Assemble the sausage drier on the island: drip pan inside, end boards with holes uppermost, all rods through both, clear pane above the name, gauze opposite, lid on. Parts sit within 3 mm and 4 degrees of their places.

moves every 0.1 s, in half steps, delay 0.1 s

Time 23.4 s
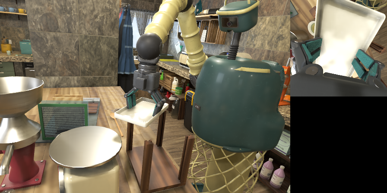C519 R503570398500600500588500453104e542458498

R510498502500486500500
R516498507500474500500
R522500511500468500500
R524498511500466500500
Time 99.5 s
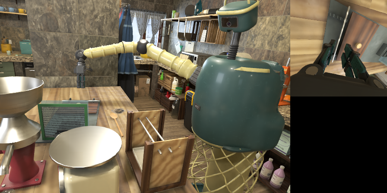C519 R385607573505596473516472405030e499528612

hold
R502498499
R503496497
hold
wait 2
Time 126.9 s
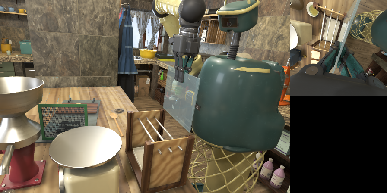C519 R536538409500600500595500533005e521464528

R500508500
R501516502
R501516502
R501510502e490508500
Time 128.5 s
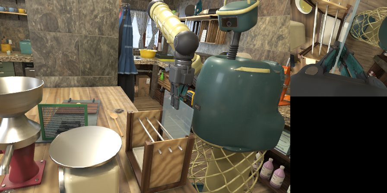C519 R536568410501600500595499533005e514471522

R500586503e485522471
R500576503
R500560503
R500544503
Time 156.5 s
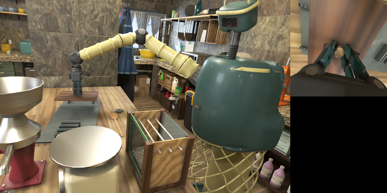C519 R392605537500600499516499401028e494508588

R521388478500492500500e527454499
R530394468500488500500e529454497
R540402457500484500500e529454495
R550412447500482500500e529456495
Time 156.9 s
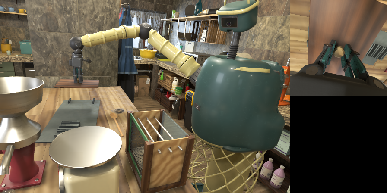C519 R396582533500600499522499402028e500498588

R556424439502478499500e528460493
R564440433502474499500e525464493
R569452426500474500500e525466493
R574466423500472500500e521470491
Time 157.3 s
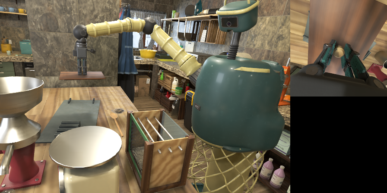C519 R408566520500600500538500407028e507488587

R577474420500470500500e517476489
R578486419500470500500e513478487
R577492417499470498500e509482482
R577496417499470498500e506484479
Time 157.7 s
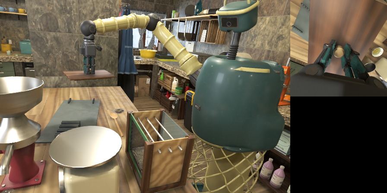C519 R424561503499600500557500418028e511482585

R578498419499470498500e504484476
R578496419500470500500e501484473
R578496419500470500500e501486469
R578498419499470498500e501488466
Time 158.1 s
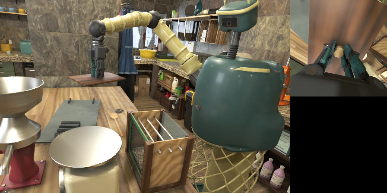C519 R440560485500600500574500433028e512479580

R578498419499470498500e500488462
R577498420500470500500e497488458
R578498419500470500500e496488454
R578498419499470498500e497490451
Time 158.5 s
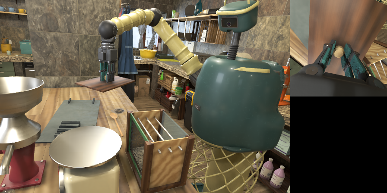C519 R457560467500600500588500452028e512476571

R578498419499470498500e497492448
R577498417499470498500e496492447
R577498420500470500500e496492444
R577498420500470500500e498494440
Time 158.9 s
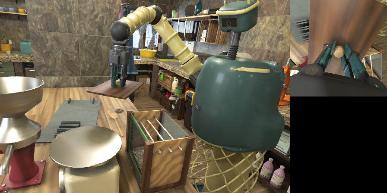C519 R474560449500600500596500473028e512473560

R577498420499470498500e498496437
R577498420499470498500e499496434
R577498420500472500500e499496432
R578498419500472500500
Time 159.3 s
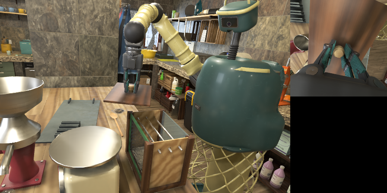C519 R490560432500600501600500496028e511472546

R578498419499470498500
R575500421499470498500e503506428
R571506425500472500500e501510428
R559526437500476500500
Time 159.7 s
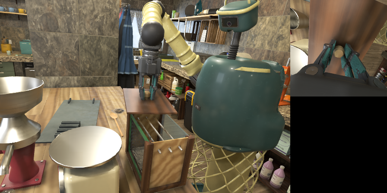C519 R507560414500600501598499518028e512471530

R545544454499482498500
R526552474499490498500
R510546490
R502526499
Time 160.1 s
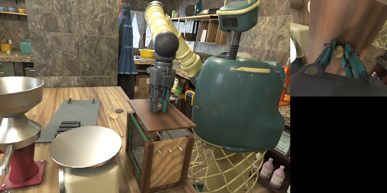C519 R517569403501600501595499532028e511474517

hold
hold
hold
hold
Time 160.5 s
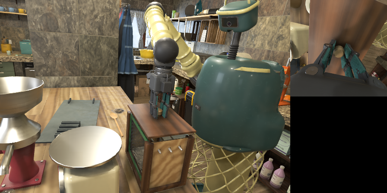C519 R517573403501600501595499532028e511475516

hold
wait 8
R500514503
R500528503e490512498
R501528502
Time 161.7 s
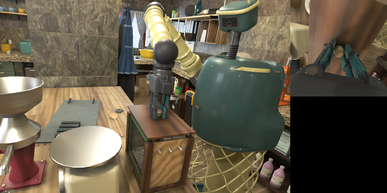C519 R517575403501600501595499532028e510476516

R500520500
R503510500
hold
hold
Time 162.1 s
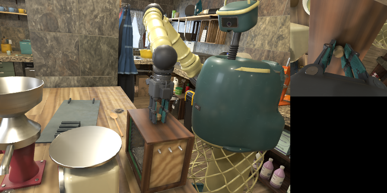C519 R517579403501600501595499532028e509477515

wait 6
R500504500500500500524
hold
hold
hold
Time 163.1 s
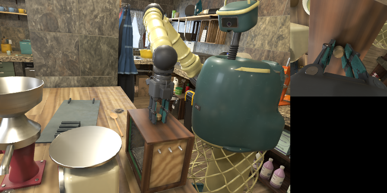C519 R517579403501600501595499532040e509477515

hold
hold
R500486500
R500458500
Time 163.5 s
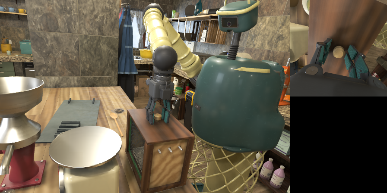C519 R517579403501600501595499532052e509477515

R503432500e511482520
R503418500e512482521
R500416500e518480519
R499416498e518478516
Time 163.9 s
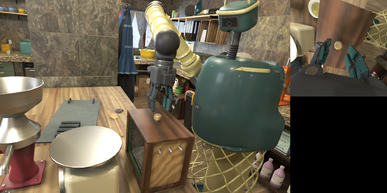C519 R518564403500600500595499532052e512474519

R502418499e518480513
R502420499e519480511
R500430500e518484509
R500444500e513488507
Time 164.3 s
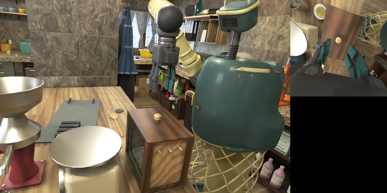C519 R517546403500600501595499532052e516469522

R500464500
R500484500
hold
hold
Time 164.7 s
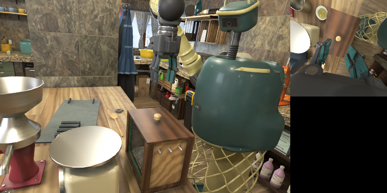C519 R518539403501600501595499532052e518467523

hold
hold
hold
hold
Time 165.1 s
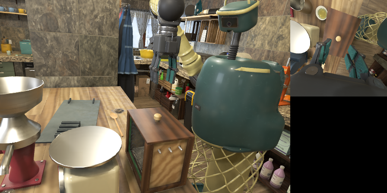C519 R517539403501600501595499532052e518467523

hold
hold
hold
hold
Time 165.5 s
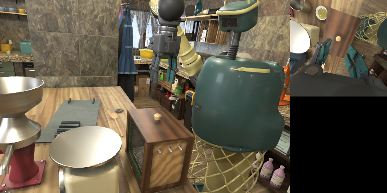C519 R517539403501600501595499532052e518467523

done
